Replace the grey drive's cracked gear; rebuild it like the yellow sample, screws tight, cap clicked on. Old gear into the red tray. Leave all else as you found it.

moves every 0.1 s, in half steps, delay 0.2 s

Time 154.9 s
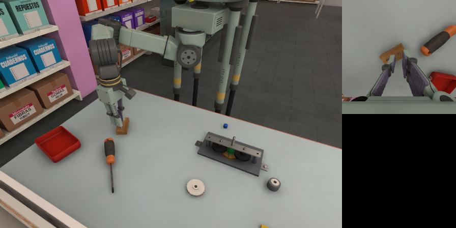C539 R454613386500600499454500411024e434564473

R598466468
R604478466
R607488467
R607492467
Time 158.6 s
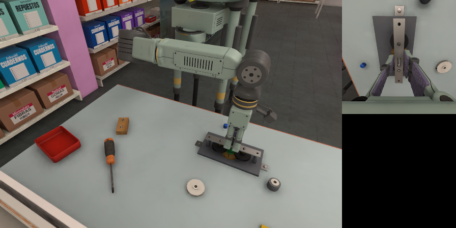C539 R548613357500600500454500411023e471556405

R510444501500504500500e513492494
R524460504500510500500e520508483
R544484505500520500500e531506475
R564506506501530502500e545496473
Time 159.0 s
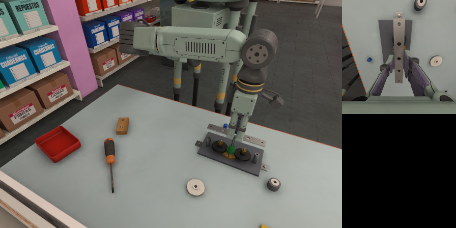C539 R549601357500600500452500412023e473554404

R572526508500532500500
R568542509500530500500
R556558506499526498500e532522472
R543568503499520498500e520550468
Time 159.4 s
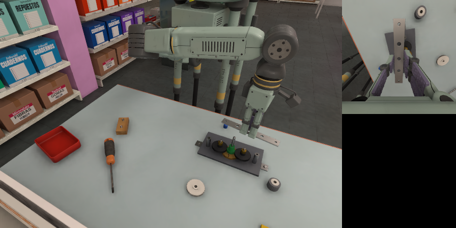C539 R562603359500600500436500423023e483554398

R525574503499512498500e509556473
R513570501500506500500
R506552501
R503530501
